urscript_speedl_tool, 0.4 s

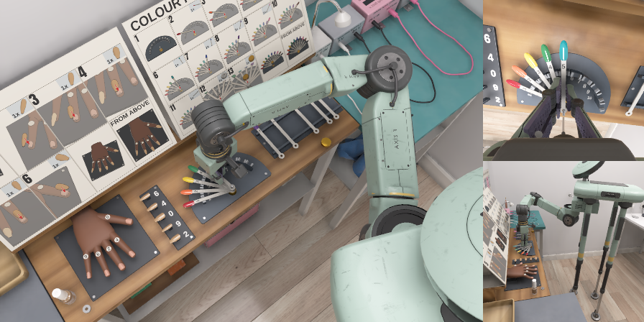R -49 999 417, 0 100 0, 69 0 72, 7. Base. Camera 1048, 1 91 41, 100 -1 0

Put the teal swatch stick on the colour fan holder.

speedl(in_tool([0.000, 0.000, 0.012, 0.00, 0.00, 0.00]), a=5)
rq_move(254)
set_base([0.000, 0.000, 0.000])
